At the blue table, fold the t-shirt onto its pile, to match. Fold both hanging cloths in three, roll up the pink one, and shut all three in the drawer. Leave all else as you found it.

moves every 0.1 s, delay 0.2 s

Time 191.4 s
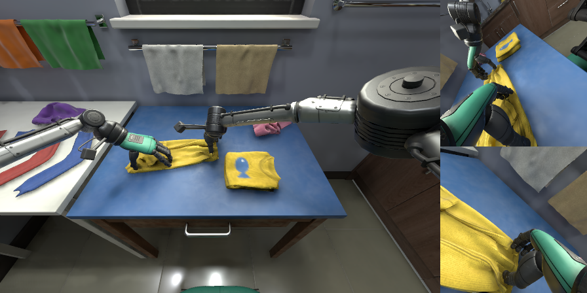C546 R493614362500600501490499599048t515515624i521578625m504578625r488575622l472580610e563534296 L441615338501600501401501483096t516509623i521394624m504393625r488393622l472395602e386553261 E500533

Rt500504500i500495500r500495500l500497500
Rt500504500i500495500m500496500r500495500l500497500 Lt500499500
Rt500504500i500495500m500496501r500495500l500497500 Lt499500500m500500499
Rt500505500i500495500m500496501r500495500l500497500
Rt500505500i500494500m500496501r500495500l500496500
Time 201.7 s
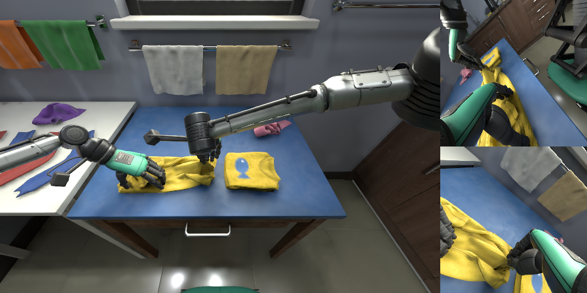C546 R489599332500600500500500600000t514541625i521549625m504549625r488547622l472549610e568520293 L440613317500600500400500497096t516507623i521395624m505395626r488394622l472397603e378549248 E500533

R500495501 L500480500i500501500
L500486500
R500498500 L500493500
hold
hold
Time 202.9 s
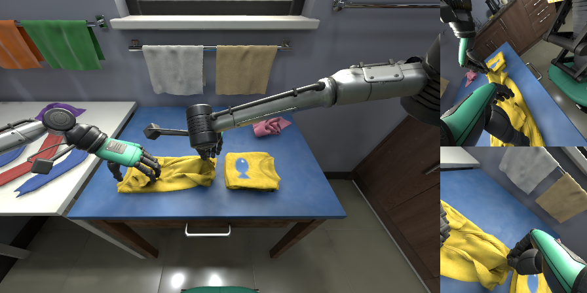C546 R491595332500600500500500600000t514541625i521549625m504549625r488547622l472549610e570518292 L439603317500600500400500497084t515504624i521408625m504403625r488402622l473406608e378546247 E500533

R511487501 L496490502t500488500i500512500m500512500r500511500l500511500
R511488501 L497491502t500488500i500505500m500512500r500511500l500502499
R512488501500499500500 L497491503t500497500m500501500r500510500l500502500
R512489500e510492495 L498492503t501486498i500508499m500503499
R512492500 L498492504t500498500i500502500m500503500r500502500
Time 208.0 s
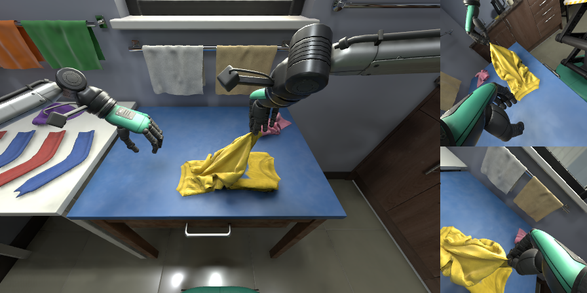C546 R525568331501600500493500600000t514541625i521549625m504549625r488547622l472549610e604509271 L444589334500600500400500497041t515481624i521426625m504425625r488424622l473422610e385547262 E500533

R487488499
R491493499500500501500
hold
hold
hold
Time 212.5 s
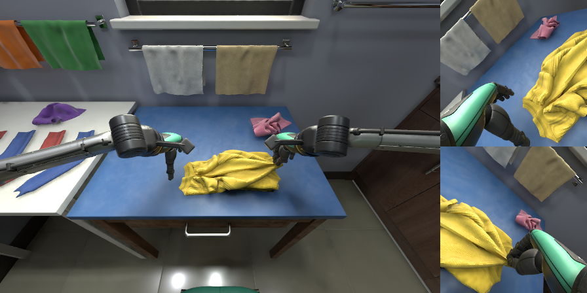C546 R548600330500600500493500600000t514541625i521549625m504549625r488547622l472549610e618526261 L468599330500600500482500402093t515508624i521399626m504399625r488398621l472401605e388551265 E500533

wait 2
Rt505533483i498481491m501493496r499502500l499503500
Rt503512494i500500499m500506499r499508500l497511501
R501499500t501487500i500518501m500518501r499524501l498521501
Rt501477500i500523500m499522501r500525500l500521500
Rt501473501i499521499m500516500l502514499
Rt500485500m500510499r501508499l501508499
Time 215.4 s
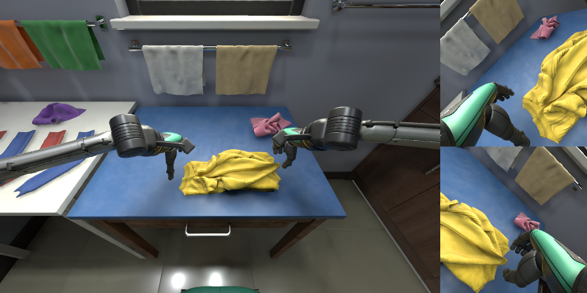C546 R550596331500600500486500599042t515518624i521575626m504575625r488576622l473578609e620525258 L468599330500600500482500402093t515508624i521399626m504399625r488398621l472401605e388551265 E500533

R506481502500491500500
R507483501500491500500
R506484501500492500500
R505487501500494501500
R502492501500496500500
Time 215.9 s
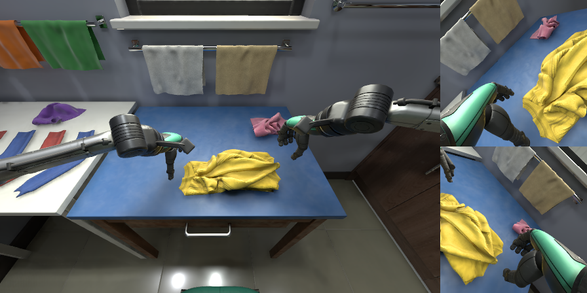C546 R553588331501600500472500596042t515518624i521575626m504575625r488576622l473578609e623525252 L468599330500600500482500402093t515508624i521399626m504399625r488398621l472401605e388551265 E500533

hold
R500500500500500500500
hold
hold
hold
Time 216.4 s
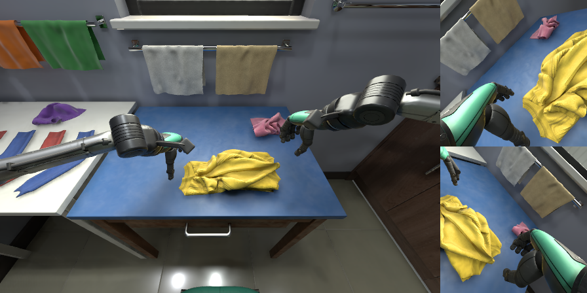C546 R554584332500600500466500594042t515518624i521575626m504575625r488576622l473578609e624525250 L468599330500600500482500402093t515508624i521399626m504399625r488398621l472401605e388551265 E500533

L503503499500499500500t500501500i500499500m500499500r500499500
L506507498500498500500e504501505
L510510497500497500500m500499500
L511510498500496500500
L512513497500496500500
L512513497500496500500
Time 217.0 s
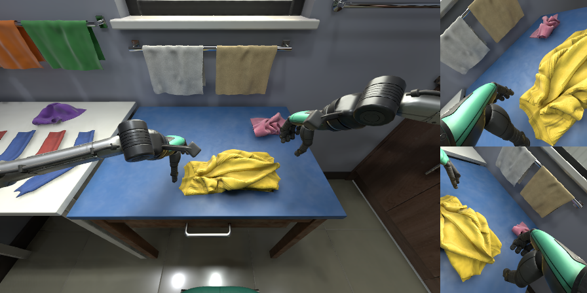C546 R554584332500600500466500594042t515518624i521575626m504575625r488576622l473578609e624525250 L470602329500600500485500401095t515508624i521398625m504398625r488398621l472400605e389552266 E500533

L512513496500496500500
L511512496500496500500
L510510497501497500500
L508508498501497500500
L505505499
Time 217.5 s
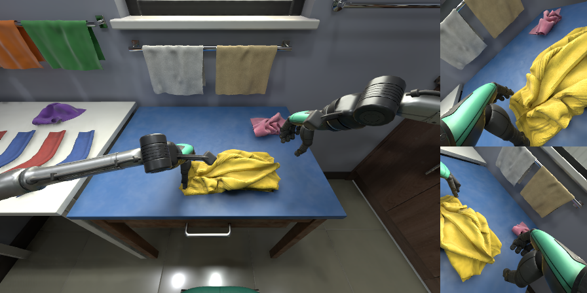C546 R554584332500600500466500594042t515518624i521575626m504575625r488576622l473578609e624525250 L476609328500600500493500400095t515509624i521398626m504398625r488397621l472400605e394557270 E500533

hold
hold
hold
L500502500
L500504500
L500506499
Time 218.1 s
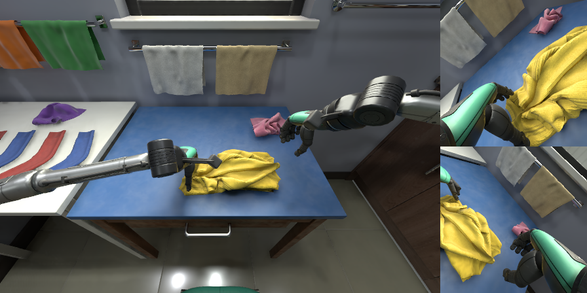C546 R554584332500600500466500594042t515518624i521575626m504575625r488576622l473578609e624525250 L478611327500600500495500400095t515509624i521398626m504398625r488397621l472400605e396558272 E500533

L500507499
L500508500
L500508500
L500506500
L500505500
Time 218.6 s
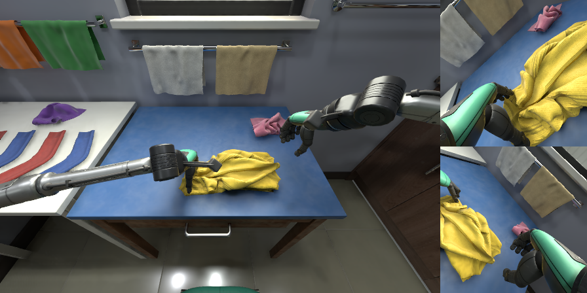C546 R554584332500600500466500594042t515518624i521575626m504575625r488576622l473578609e624525250 L478614327500600500495500400095t515509624i521398626m504398625r488397621l472400605e397560271 E500533

hold
hold
Lm500499500
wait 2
R499499500 L496503500t501504499i500495498m500494500r500496500l499495497
R498499500500499500500 L492503500
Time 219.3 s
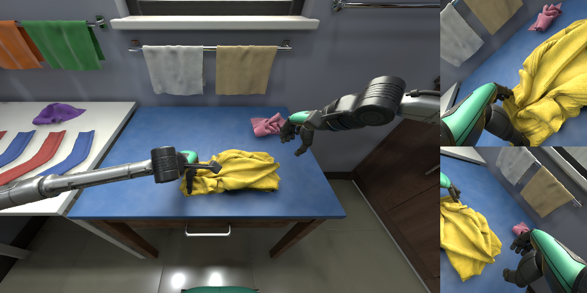C546 R554584332500600500466500594042t515518624i521575626m504575625r488576622l473578609e624525251 L478615328500600501495501400096t515509624i521398625m504398625r488397621l472400605e397561271 E500533

R497500501 L489502500499500500500t501504498i501495498m500494500r500497500
R496500501500499500500 L489502500t500502499i501495498
R496500501500498500500 L488502500l500497498e492494494
R495499501 L487502500e491493494
R495500501500498500500 L485502500t499500500i500496498m499500501
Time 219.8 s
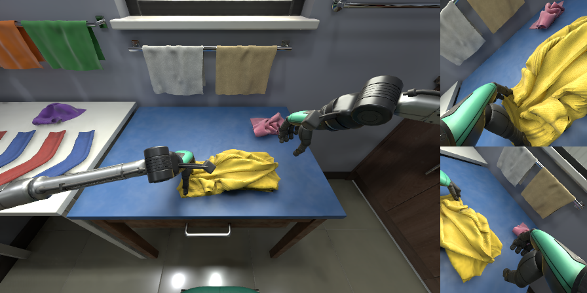C546 R553584332500600500465500594042t515518624i521575626m504575625r488576622l473578609e623525251 L474616328500600501494501400096t516514622i521395624m505391625r488393621l472399604e394560269 E500533

R495500500 L484502500m499501501
R495499500500498500500 L483502501t499499500m499502501
R495499500500498500500 L484502500m499503501
R495500501500498500500 L483502500
R494500501500498500500 L482502500t499499500m499503500
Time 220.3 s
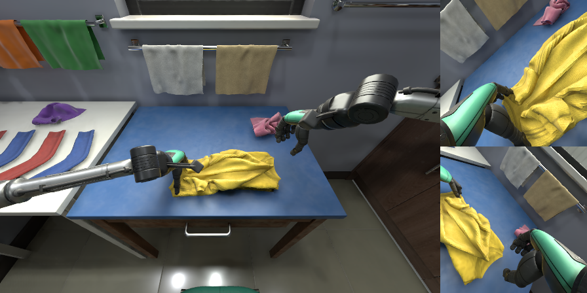C546 R551584332500600500462500592042t515518624i521575626m504575625r488576622l473578609e623524253 L467615328500600501494501400096t516513622i521394624m505391625r488393621l473399604e390557265 E500533

R494500501500498500500 L481502500t499499500i500499499m499503500
R494500501500498500500 L481502500i500499500m498503500
R494500501500498500500 L481502500t499501500m498503501
R494500501500498500500 L481502501t499503499
R494500501500498500500 L480502501t499504498
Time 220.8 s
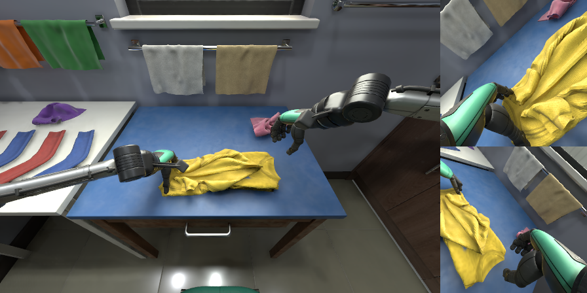C546 R548584333500600500459500591042t515518624i521575626m504575625r488576622l473578609e621524255 L460615328500600501494501400096t515512622i521396625m504393625r488393621l473399604e385554259 E500533

R494500501500498500500e497496504 L480502501
R493499501500497500500e497496504 L480502500t501499501
R493499501e497495504 L479503500t501497502
R494501500500498500500 L480503500t501497502m500501500
R494499501500498500500 L479502500
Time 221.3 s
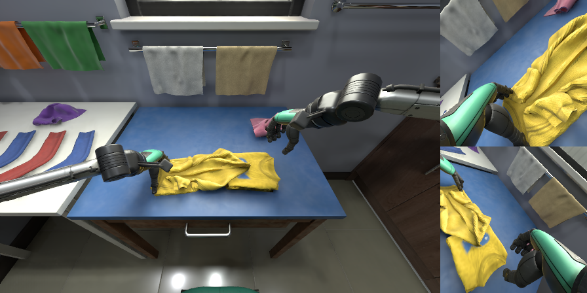C546 R545584333500600500455500589042t515518624i521575626m504575625r488576622l473578609e620523257 L450616329500600501494501400096t514515622i521394624m504394626r488393621l473399604e381551254 E500533

R494500501500497500500 L480503500
R493500501 L479502500
R493500500500498500500 L480502500
R494500501500498500500 L480502501
R494499501500497500500 L480502501
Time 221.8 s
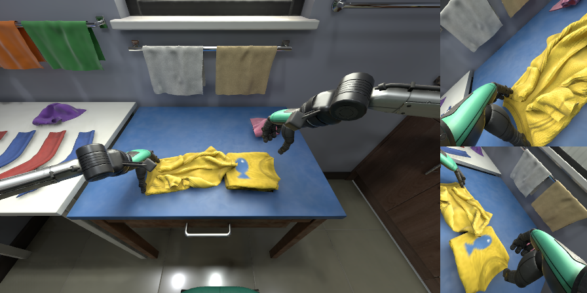C546 R542584333500600500452500588042t515518624i521575626m504575625r488576622l473578609e619522259 L440616329500600501494501400096t515513623i521394624m504394625r488393621l473399604e378549248 E500533

R494500501 L481502500
R494500501500498500500 L481502500
R495500501500498500500 L482502500
R495499501500498500500 L482503501
R495500501500498500500 L483503500m499500500
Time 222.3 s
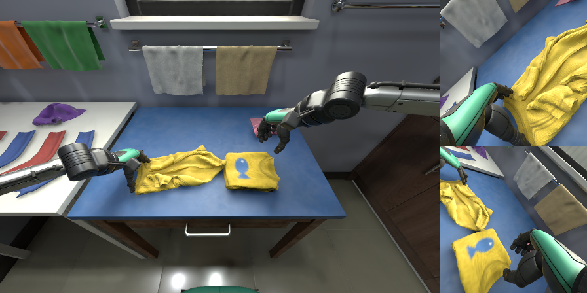C546 R539584334500600500448500585042t515518624i521575626m504575625r488576622l473578609e617521261 L431616330500600501494501400096t515513623i521394624m504394625r488393621l473399604e376546242 E500533

R495500501500498500500 L483502500m499500501
R495500500 L484502500i500501500
R495500500500498500500 L485502500m498501501
R495500500 L485503500
R496500501 L486503500m498502500
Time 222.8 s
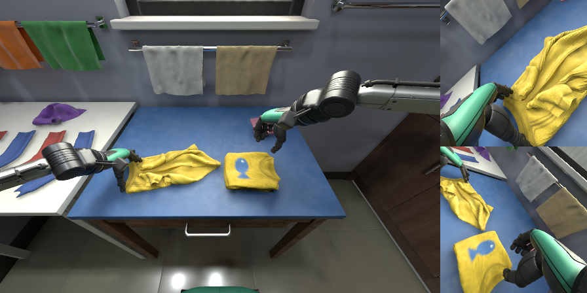C546 R536584334500600500446500584042t515518624i521575626m504575625r488576622l473578609e616521263 L424616330500600502494502400096t515513623i521394624m504393625r488393621l473399604e375544239 E500533

R496499501500499500500 L488503500
R496500501 L489503500
R497500501500499500500 L490502500m499502501
R498500500500499500500 L493502499
hold
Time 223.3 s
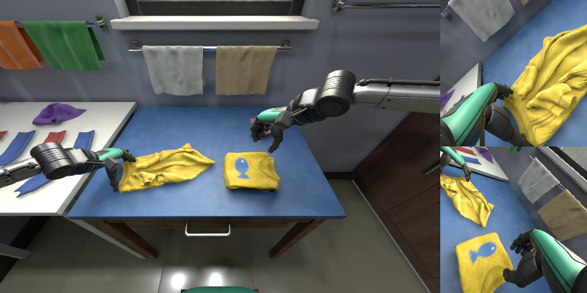C546 R534584334500600500444500583042t515518624i521575626m504575625r488576622l473578609e615521264 L418616331500600502494502400096t515513623i521394624m503393625r488393621l473398604e374543236 E500533

Lm500502501
L499503499
hold
R497500500500499500500 L499500500498501500500
R491501498500498500500 L499495500498502500500m499503500
R485502497500497500500 L500489501498503500500
R482502495500496500500e492496508 L500484503499504499500
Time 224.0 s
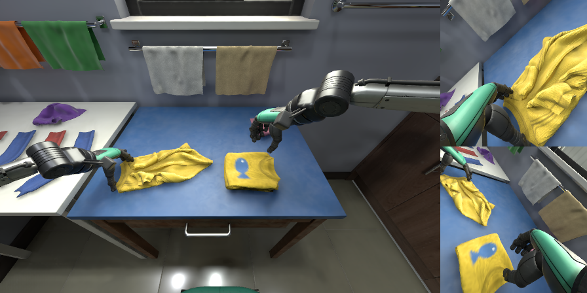C546 R533584334500600500442500582042t515518624i521575626m504575625r488576622l473578609e615521265 L417615331500600501493501400096t515513623i521394624m504393626r488393621l473398604e374542236 E500533

R482502495500495500500e491494509 L500482503500505500500m501499500
R484502495500495500500 L500484502500504500500m501498500
R488501497 L500488501500503500500
R494500498 L500494501
hold
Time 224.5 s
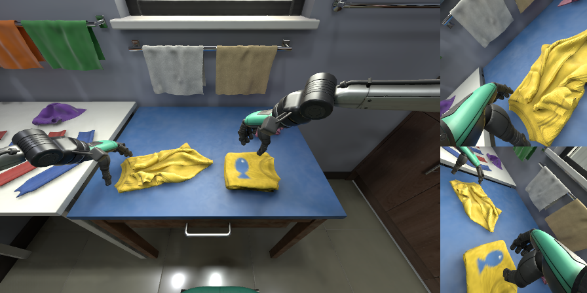C546 R525585332501600500436500577042t515518624i521575626m504575625r488576622l473578609e611519269 L417608332500600500487500401096t515513623i521394624m504395626r488393621l473398604e374541235 E500533

hold
R500500500
R498500500500499500500t500501500i500498500r500499500l500499500 L500500500500501500500t500497501i500508502m500502500r500503500l499503502
R487500497500496500500m500499500 L500498503500504500500t500492502i500513502m500508500r500509500l500508504
R474500494500492500500i500499500 L500496506500508500500t500489501i500515501m500511500r500512500l500510505
R466501492500490500500 L500494508500510500500t500488501i500511500m500511500r500512500l500510504
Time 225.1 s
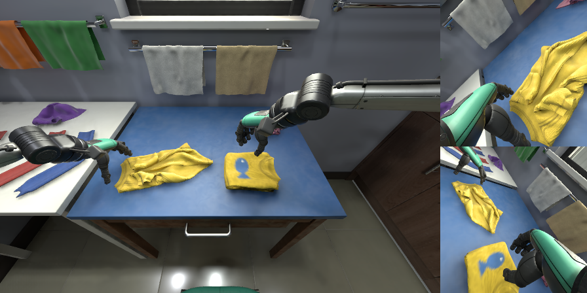C546 R523585332501600500436500576041t515519624i521574626m504575625r488575622l473577609e610519270 L417607332500600500485500401096t515511623i521399625m504395626r488395621l472400605e374540235 E500533

R466501491500490501500 L500495507500511500500t500490500i500510500m500512500r500512500l500511502
R467501491500491501500e480496516 L500495507500511500500t500489500i500511500m500512500r500512500l500512501
R468501492500491501500e479494515 L501495507500511500500t500490500i500511500m500512500r500512500l500510500
R468501493500491500500e478496515 L501496506500511499500t500490500i500504500m500512500r500512500l500502499
R468502492500491500500 L501497506500511499500t500491500i500505500m500505500r500505500l500503500
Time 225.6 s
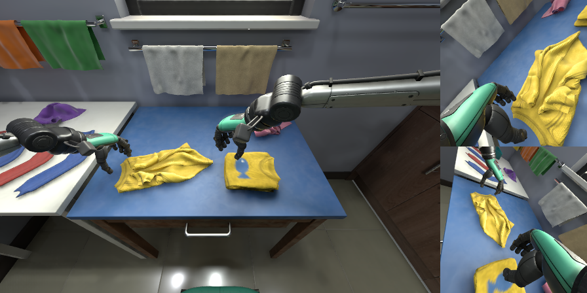C546 R509586328500600500425500566040t515519624i521574626m504574625r488575622l473577609e602518277 L417605335500600500469500405065t515495625i521417626m504413626r488414621l473418610e374541237 E500533

R469503492500492500500 L500497506500510500500t500492500m500505500r500504500l500502500
R470503493500492501500 L501497506500510500500t501494499i500507499m500503499
R470503494500492501500 L501497506500511500500t500500499i500501500m500502500
R471503493500492500500 L501498506500511500500t500499500i500499500m500501500
R471503493500492500500e477503511 L501498505500511500500
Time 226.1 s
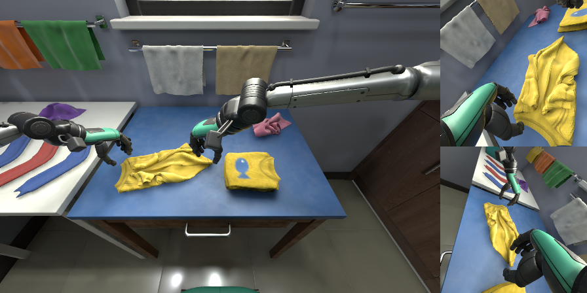C546 R491587325500600500415500553040t515519624i521574626m504574625r488575622l473577609e591518285 L417603339500600500450500413039t515480624i521428625m504425625r488425622l472423609e375542240 E500533

R472503494501492501500e478502509 L501498505500510500500e502499509
R473504494501492501500e477503509 L501499504500510500500
R473504495500493500500 L501498505500510500500
R473504495500493500500 L502499504500511500500
R474505495500493501500 L502499503500511500500
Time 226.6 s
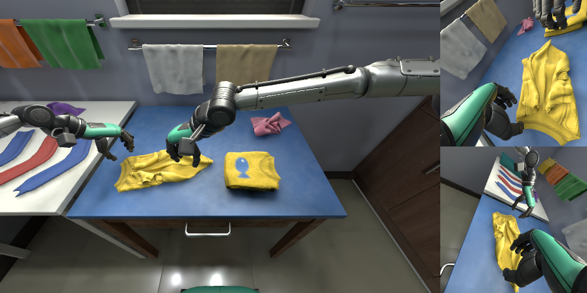C546 R478589321500600500409500541040t515519624i521574626m504574625r488575622l473577609e579519290 L418602341500600500436500423039t515480625i521426626m504426625r488425622l472423609e377542245 E500533

R475505495500493501500 L502499503500511500500
R475504496500494500500 L501499503500511500500
R475504496500494500500 L501500503500510500500
R476505497500494500500e478506503 L501500503500510499500
R477506497500494501500 L502499503500510500500
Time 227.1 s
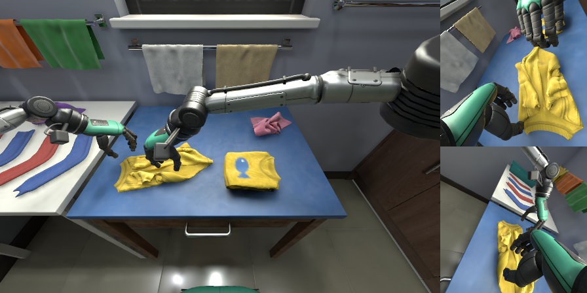C546 R464591319501600500404501529040t515519624i521574626m504574625r488575622l473577609e568523294 L418601343500600500421500438039t515480625i521426626m504426625r488425622l472423609e378544250 E500533

R477505497501495501500 L502499502500511500500
R478506497501495501500 L502501501500511500500
R478506498500495500500 L502501501500511500500
R479507498500495500500 L503501502500510500500
R479507498500495500500 L503502502500510500500
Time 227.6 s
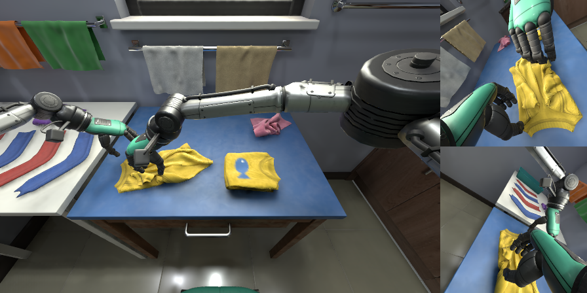C546 R453595318500600500402500520040t515519624i521574626m504574625r488575622l473577609e557528296 L419602345500600500412500452039t515480625i521426626m504426625r488425622l472423609e381546255 E500533

R480508498501495500500 L503503501500510500500
R480509498500496501500e482520499 L504504501500511500500
R481510498500496501500e483525498 L504504501500511500500
R482511499500496500500e482527496 L504505501500511500500
R482510499501496500500e481524494 L504505501500510500500
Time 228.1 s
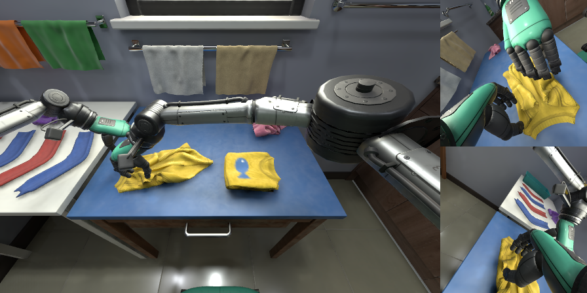C546 R442599317500600500401500512040t515519624i521574626m504574625r488575622l473577609e546535295 L421604345500600500405500469039t515480625i521426626m504426625r488425622l472423609e384548260 E500533

R482512499501496500500e481523493 L504506500500510500500
R482512499500496501500e480517492 L505507500500510500500
R483513499500497501500e480512492 L505507501500511500500
R484512499500497500500 L505507501500511500500
R486512499500497500500 L505507500500510500500
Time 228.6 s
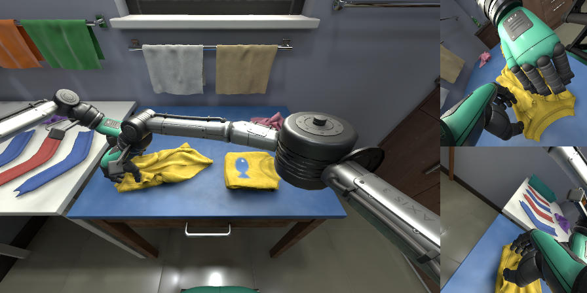C546 R432605317500600500400500504040t515519624i521574626m504574625r488575622l473577609e536547292 L423607346500600500401501489039t515480625i521426626m504426625r488425622l472423609e387550264 E500533

R490507499 L503504500500506500500
hold
hold
hold
R500501501501498500500 L498500500500498500500
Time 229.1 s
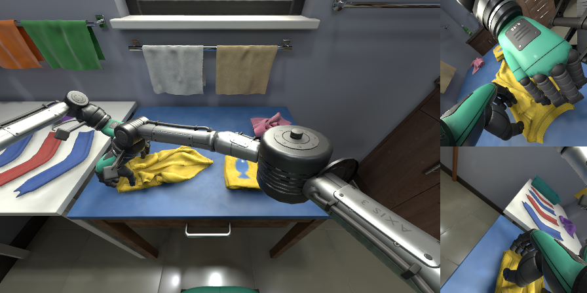C546 R427609316500600500400500500040t515519624i521574626m504574625r488575622l473577609e528551289 L425609346501600500400501501039t515480625i521426626m504426625r488425622l472423609e391551268 E500533

R499502501501496500500 L496502500500496500500
R498503501500495500500 L494503500500494500500
R498503501500494500500 L493504500500493500500
R498504501500494500500 L493504500500493500500
R498504501500494500500 L494504500500493500500
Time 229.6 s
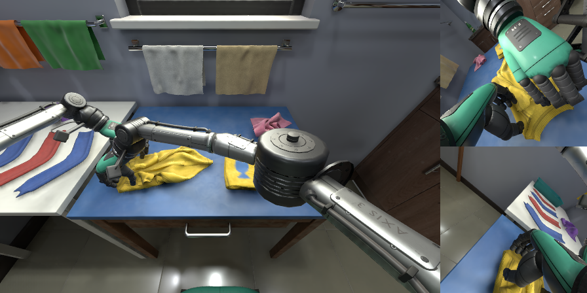C546 R427610317500600500400500495040t515519624i521574626m504574625r488575622l473577609e527552288 L423610346501600500400501494039t515480625i521426626m504426625r488425622l472423609e390551267 E500533

R498503501500494500500 L494503500500494500500
R499502501500495500500 L495502500500494500500
R499501500500497500500 L497501499
hold
hold
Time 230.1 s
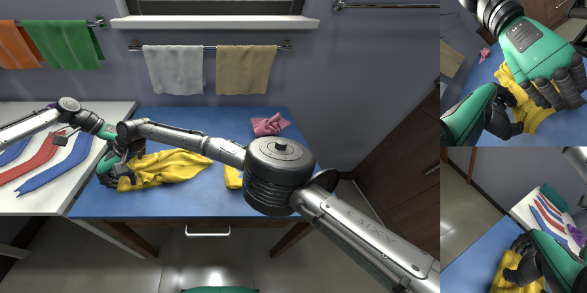C546 R426612318500600500401500485040t515519624i521574626m504574625r488575622l473577609e522553285 L420612346501600500401501483039t515480625i521426626m504426625r488425622l472423609e388552265 E500533

R501500500
hold
hold
R500502500 L500502500
R500504500 L500504500
R500506500 L500506500
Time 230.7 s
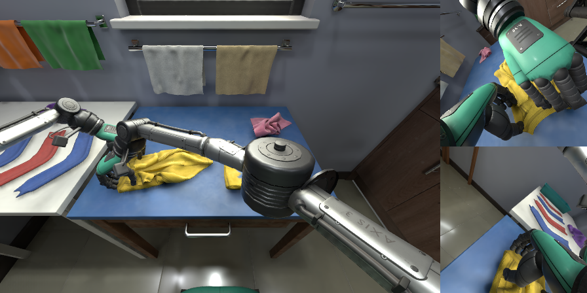C546 R426612318500600500401500485040t515519624i521574626m504574625r488575622l473577609e522553285 L420612346501600500401501483039t515480625i521426626m504426625r488425622l472423609e388552264 E500533

R500507500 L500506500
R500507500 L500506500
R500506500 L500506500
hold
hold
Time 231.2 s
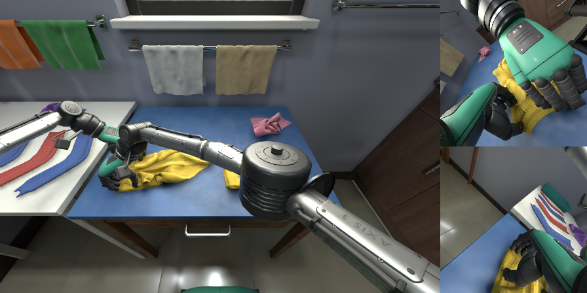C546 R426615318500600500401500485040t515519624i521574626m504574625r488575622l473577609e521555284 L420615346501600500401501483039t515480625i521426625m504426625r488425622l472423609e388553264 E500533

hold
R500502500t500503500i500496500m500498500r500497500l500498500 L500504500t500497500i500502500m500503500r500503500l500502500
Rt500505500i500494500m500496500r500495500l500496500 Lt500495500i500504500m500505500r500505500l500504500
Ri500494500m500496500r500495500l500496500 L500504500t500495500i500504500m500505500r500505500
Rt500505500i500494500m500496500r500495500l500496500 Lt500495500i500504500m500505500r500505500l500504500
Rt500505500i500494500m500496501r500495500l500495500 Lt500495500i500504500m500505500r500505500l500505500
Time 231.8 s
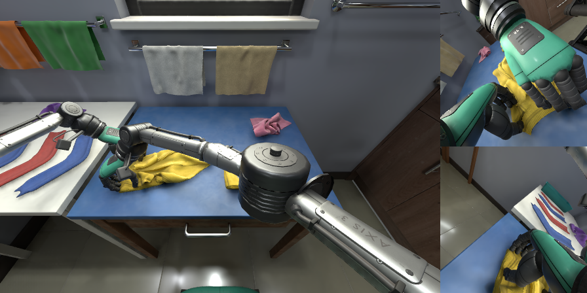C546 R426616318500600500401500485038t515520624i521572626m504573625r488573622l472576609e521555284 L420615347501600500401501483036t515479625i521427625m504428625r488427622l472425609e388553265 E500533

Rt500505500i500493500m500496501r500495500l500495500 Lt500495500i500504500m500505500r500505500l500505500
Rt500506500i500493500m500495500r500495500l500495500 Lt500495500i500505500m500505500r500505500l500505500
Rt500506500i500493500m500494500r500495500l500495500 Lt500495500m500505500r500505500l500506500
Rt500507499i500493499m500494499r500495500l500495500 Lt499495500i500505500m500505500r500505500l500506500
Rt500507499i500493499m500494499r500495500l500494500 Lt499495500i500505500m500505500r500505500l500506500
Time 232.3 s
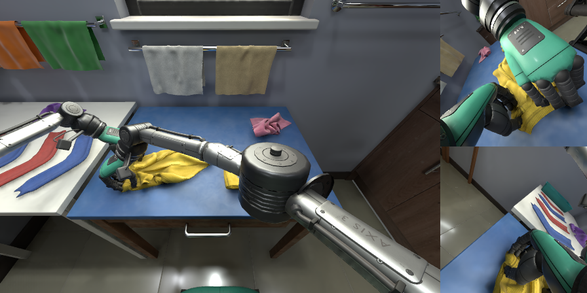C546 R426615318500600501401500485025t515524625i521562626m504567626r488565622l472568609e521555284 L420615347501600500401501483023t516471625i521431625m504435625r488435622l472432609e388553265 E500533

Rt500506500i500493500m500494500r500495500l500494500 Lt500495500i500505500m500505500r500505500l500506500
Rt501505500r500495500l500494500 Lt500494500i500506500m500505500r500505500l500506500
Rt501506500i500494499m500495500r500495500l500494500 Lt500494500i500506500m500506500r500505500l501506500
Rt501508500m500494500r500495500l500494500 Lt500493499i500507499m500506499r500505500l501506500
Ri500496499m500494500r500495500l501494500 Lt500492499i500502499m500507499r500505500l500506500
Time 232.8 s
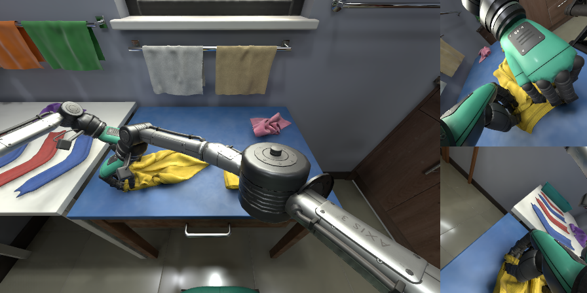C546 R426615318500600501401500485009t514530625i521552626m504557626r488556622l472558609e521555284 L420615347501600500401501483009t515464625i521436626m504443626r488444622l472442610e388553265 E500533

Rt501503499m500494500r500495500l501494500 Lt500493499m500507499r500505500l500505499
Rt501507498i500498499m500498499r500495500 Lt499493499m500507499r500505500
Rt502521493i499491496m500495497 Lt500490497i499506499m500504498r500500499l500498500
Rt504535486i498484493m501492495 Lt502476489i499513496m501508495r500499500l500498500
Rt506542479i496479490m501489494 Lt504464480i499520493m501512493
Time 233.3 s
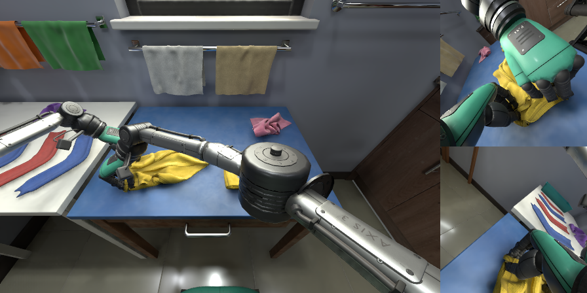C546 R426615318500600501401500485003t514532625i522549625m504551626r487548622l473549610e521555284 L420615347501600500401501483001t516460626i522438625m504448627r488452622l472451609e388553265 E500533

Ri497478489 Lt504462478i499521492m501513493
L499505500t504464479
Rt506541479
R501503500i497478489 Lt503465480r500501500
L500505499i495521491l500501500
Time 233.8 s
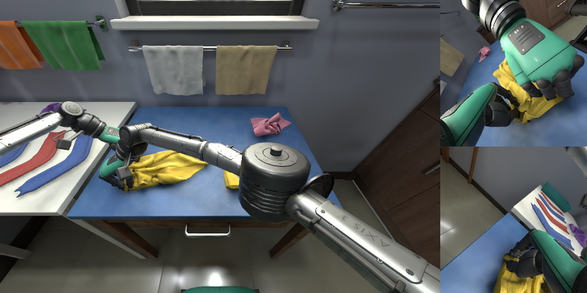C546 R426615318500600501401500485000t514536625i521549625m504551626r488547622l473549610e521555284 L420615347501600500402501483000t517454624i524440626m502451625r488451622l472449609e388553265 E500533

L501505499
Li496522491
R501503501 L501505501
hold
L501505500
